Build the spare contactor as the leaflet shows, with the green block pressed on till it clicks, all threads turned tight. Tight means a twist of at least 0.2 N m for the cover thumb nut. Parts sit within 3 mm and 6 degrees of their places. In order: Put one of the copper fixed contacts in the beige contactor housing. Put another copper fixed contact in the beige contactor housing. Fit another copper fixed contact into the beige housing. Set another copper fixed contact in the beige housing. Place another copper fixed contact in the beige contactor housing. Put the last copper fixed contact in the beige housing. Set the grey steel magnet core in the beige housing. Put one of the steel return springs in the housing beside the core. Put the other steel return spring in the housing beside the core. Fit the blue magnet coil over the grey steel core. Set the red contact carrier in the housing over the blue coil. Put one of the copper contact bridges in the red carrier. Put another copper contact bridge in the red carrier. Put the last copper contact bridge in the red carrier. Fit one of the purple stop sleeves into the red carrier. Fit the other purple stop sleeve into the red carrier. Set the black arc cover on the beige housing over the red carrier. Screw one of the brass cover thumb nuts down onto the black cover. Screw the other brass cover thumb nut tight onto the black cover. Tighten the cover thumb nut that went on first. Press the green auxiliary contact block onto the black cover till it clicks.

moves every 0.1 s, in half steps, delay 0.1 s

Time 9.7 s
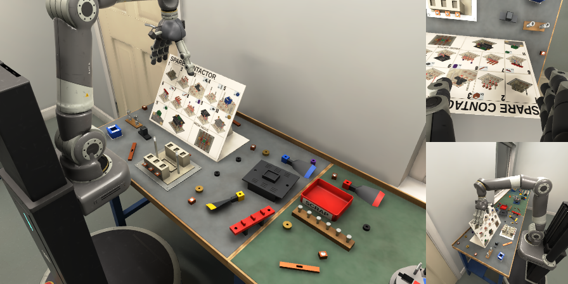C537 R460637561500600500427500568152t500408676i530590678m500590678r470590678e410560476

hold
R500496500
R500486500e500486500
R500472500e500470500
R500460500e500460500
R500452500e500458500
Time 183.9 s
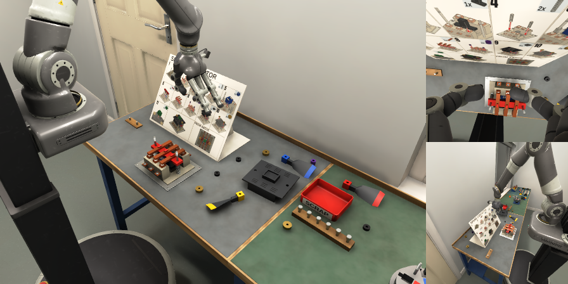C537 R478651526496600504572506431040t500468658i530624657m500530660r470625657e422508493

R537434593
R538440589
R537448587499500498500
R535460588
R535476600
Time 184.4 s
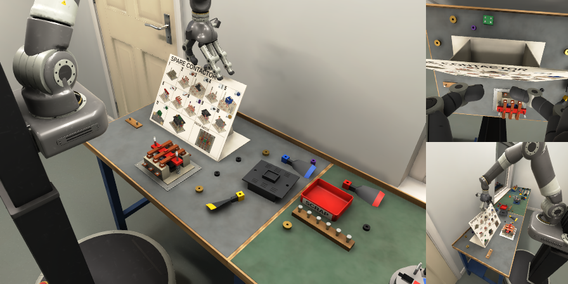C537 R489633554497600502572504431040t500468658i530624657m500530660r470625657e421514503

R533496607502498499500
R521530596
R508560581
R499580561
R492590546501500498500
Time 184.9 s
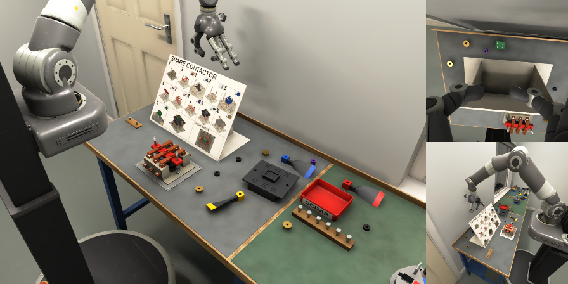C537 R493640577497600502573504432040t500468658i530624657m500530660r470625657e427527516

R488598537
R486604531
R486606525
R485602521502500499500
R484600517
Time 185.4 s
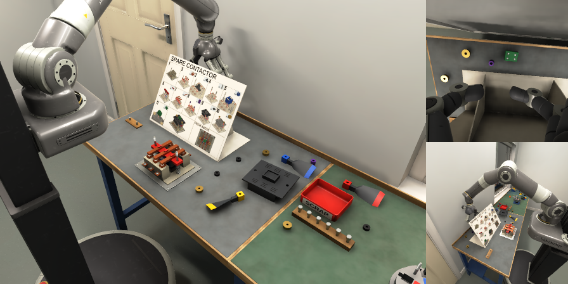C537 R490667586497600502573503432040t500468658i530624657m500530660r470625657e430543528

R487598512
R490592509
R491582505
R494562502
R498540501
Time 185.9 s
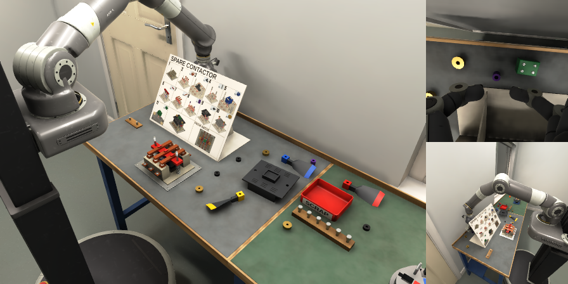C537 R486693590497600502573503432040t500468658i530624657m500530660r470625657e434561535

R499520498
hold
hold
hold
R500512500t500505500m500495500
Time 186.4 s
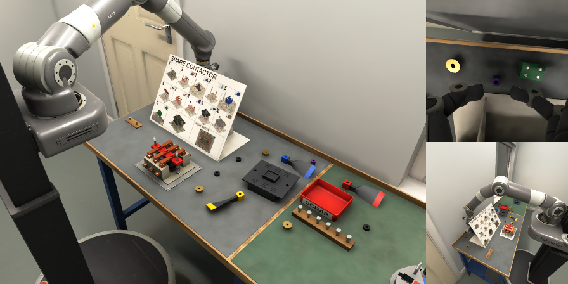C537 R486696589497600503573504432040t500468658i530624657m500530660r470625657e434563535

R501524502
R500528500t500505500m500495500
R500524500t500503500m500495500
R500518500t500503500m500495500
R500510500m500495500
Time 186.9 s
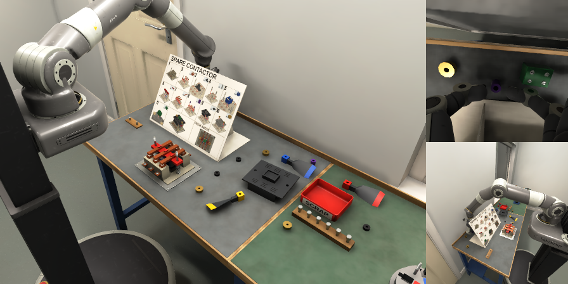C537 R486702589497600502573504432028t500473658i530624657m500524660r470625657e435567536

R500504500t500503500m500495500
Rt500504500m500495500
Rt500504500m500495500
Rt500504500m500495500
Rt500504500m500495500
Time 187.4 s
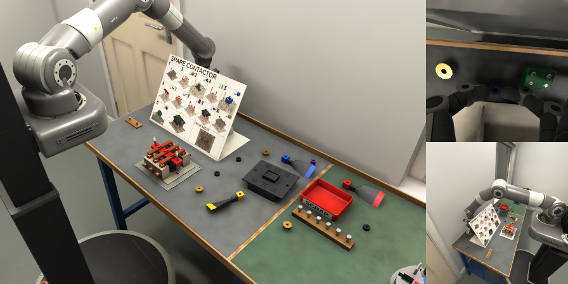C537 R486703590497600503573504432015t500478658i530624657m500516660r470625657e435568536

Rt500504500m500495500
Rt500505499m500495500
Rt500501499m500498499r500499501
Rt500502498i500497502m500495497r500495504
Ri500495504r500493506
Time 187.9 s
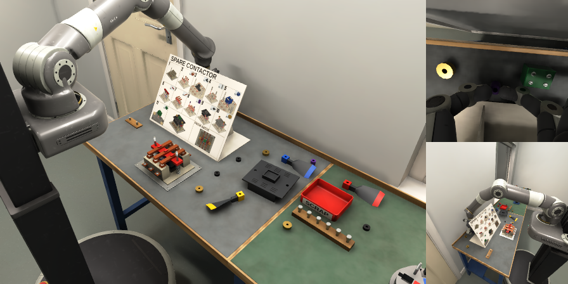C537 R486703590498600503573504432009t500480658i530623658m500512660r470623658e435568536

R500496500t500504498i500493506m500494497r500493506
R500474500i500492506r500493505
R502446499t500505498i500492506m500493497r500492506
R503416497500498500500i500492505r500492505
R505396495500496500500t500506497i500492505m500491496r500492505
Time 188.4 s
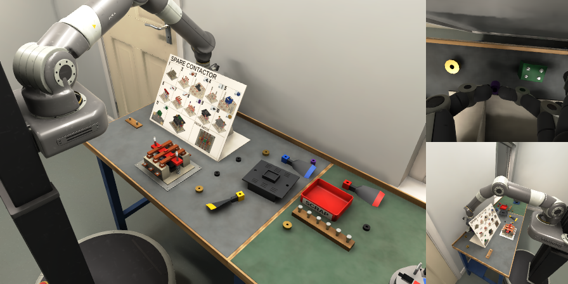C537 R487692589498600503574504432009t500480658i530612667m500512660r470612667e433560534

R506396490500494500500t500507497i500492505m500490495r500492505
R507406488498492501500i500492505r500492504
R510410485498492501500t500507496i500492505m500489494r500492504
R513408480498488501500i500492504r500493504
R517396470498482501500
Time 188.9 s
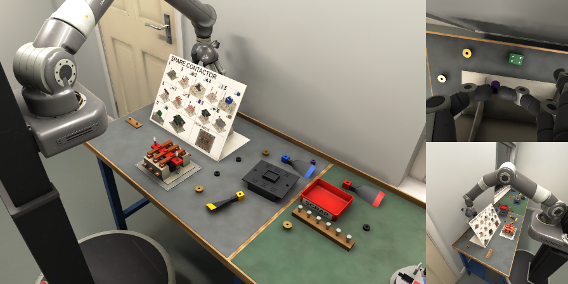C537 R489667586498600503578503437009t500480659i530601673m500512660r470601673e431545529

R520388459498478501500i500496502r500495503
R521386448499474502500i500497501
R515394437499470502500
R503408424498468501500
R489424412498466501500
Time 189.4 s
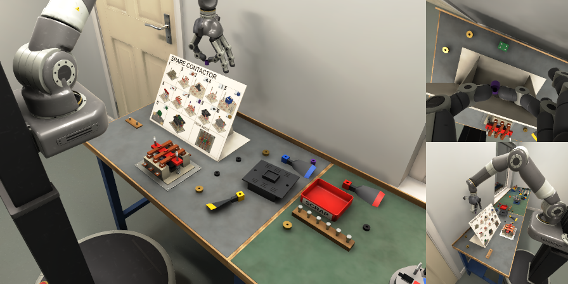C537 R493638572497600502591503458009t500480659i530595676m500512660r470595676e429526514

R477446396498464501500
R468468387498464501500
R462490380499464502500
R460504380497464503500
R463518384496466501500
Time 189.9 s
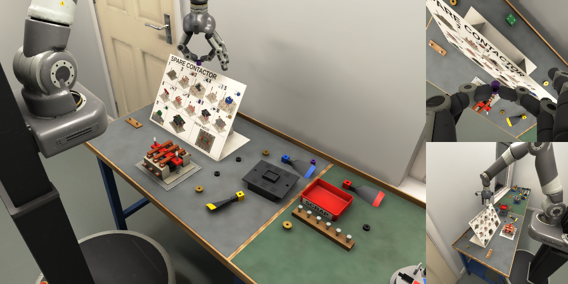C537 R485628542497600501600503491009t500480659i530595676m500512660r470595676e421508492

R464530388498466501500
R467548391498462501500
R470562394498460501500
R474572401498460501500
R477578405498460501500
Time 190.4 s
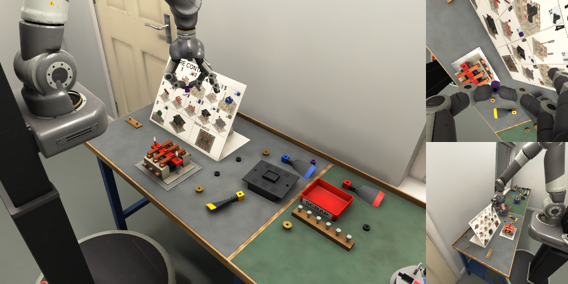C537 R476640512497600500596503527009t500480659i530595676m500512660r470595676e418501478

R477582405498458501500
R476580407498458501500
R477574411498462501500
R479568419500466500500
R481558435500472500500
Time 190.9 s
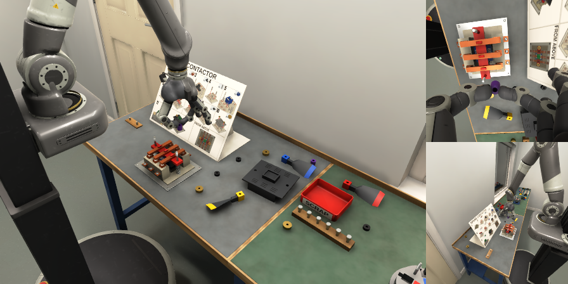C537 R470662487497600498579504561009t500480659i530595676m500512660r470595676e428504476

R487548454499480498500
R493540475499490498500
R498532492
R500518500
R500506500
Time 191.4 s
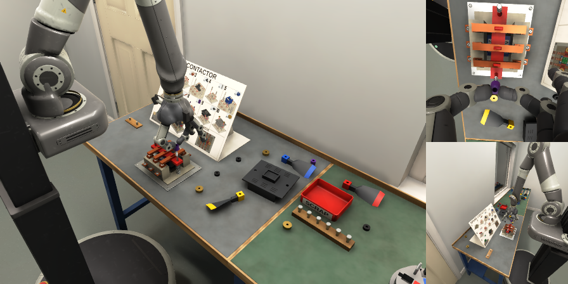C537 R468674478498600497571503571009t500480659i530595676m500512660r470595676e440509474

R500500500500500500500
hold
hold
R500500500
R500504500498500501500
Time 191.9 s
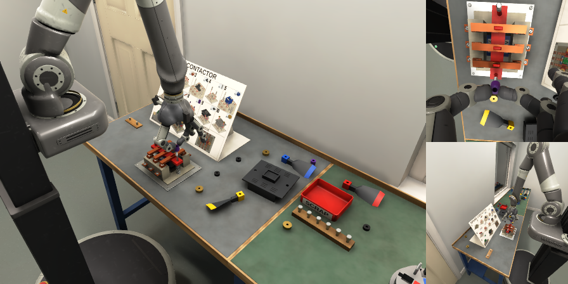C537 R468674478498600497571503571009t500480659i530595676m500512660r470595676e441510474

R500512500
R500518500
R500512500
R500504500
hold
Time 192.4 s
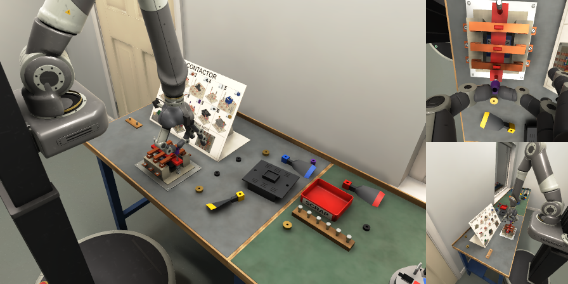C537 R468677478497600496571504571009t500480659i530595676m500512660r470595676e444512476

hold
R500516500
R500534500
R500536500
R500528500
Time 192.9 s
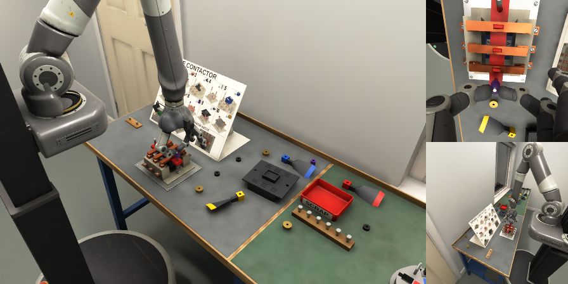C537 R467682478497600496571504571009t500480659i530595676m500512660r470595676e448515477

R499516498
hold
hold
hold
R502502499t500504498m500494497
R502504499t500499500m500499500
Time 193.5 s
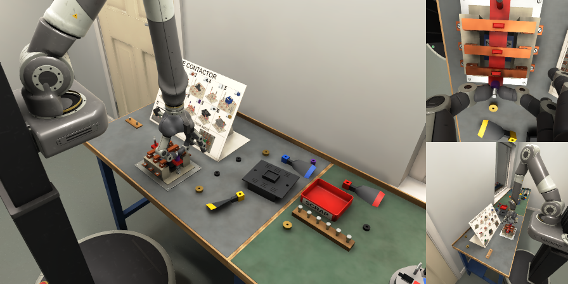C537 R467685478498600496571504571009t500480659i530595676m500512660r470595676e451518478

Rt500498500m500502500
Rt500497500m500503500
Rt500496500m500505500
R498498501t500490500i500513493m500513500r500513493
R500480500t500488500i500520489m500516500r500517491
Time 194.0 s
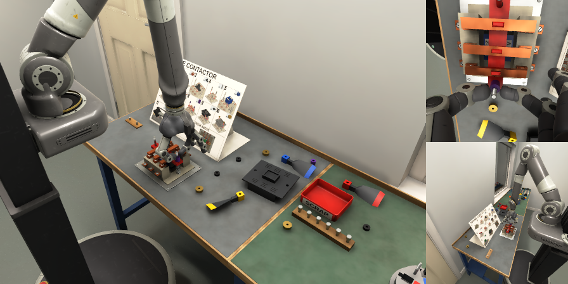C537 R468685478498600497571504571019t500475659i530597675m500518660r470598675e452518478

R504460499501502502500t500492499r500517490
R524452497503514503500t500496500i500514490r500516489
R553456497505528503500t500499500i500511491r500512490
R589474498507546504500i500509493r500509492
R612492499508558506500r500504496
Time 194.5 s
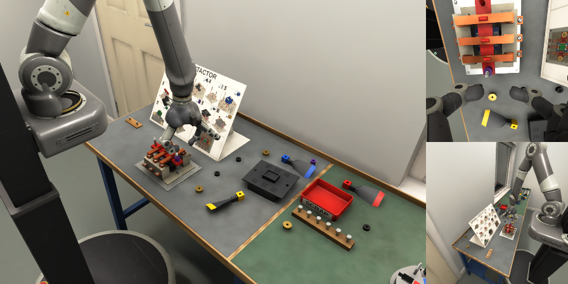C537 R479674478495600501584503554040t500467658i530622659m500530661r470619662e447513471

R621506503510558506500i500503498r500503497
R624514504511556503500r500503497
R623516507511552501500
R621516509510550499500r500507494e551552504
R622514511508548498500e548554507
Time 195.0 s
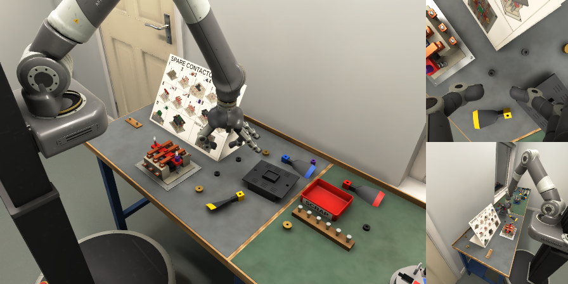C537 R510677479494599512599505509040t500467658i530625657m500531661r470617664e460523469

R622514511508546498500r500508493e545554504
R622514511509544495500r500503497
R622516513509542493500
R621516515507544494500
R619518516507544494500
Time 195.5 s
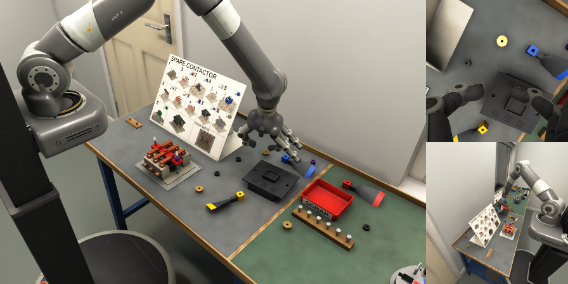C537 R547681483503598520593505463040t500467658i530625657m500531661r470624657e475543472

R619520518509544493500
R621522517508546491500
R617526517506548490500
R609530517506548490500
R592532515506542490500
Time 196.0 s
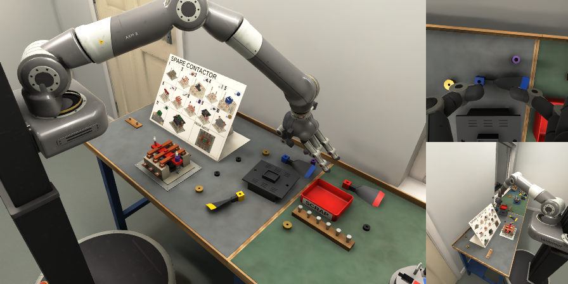C537 R579688488517596522568504427040t500467658i530625657m500531661r470624657e484568476

R572534511504534491500
R543534506502520493500
R520530503501510496500
R508518500
hold
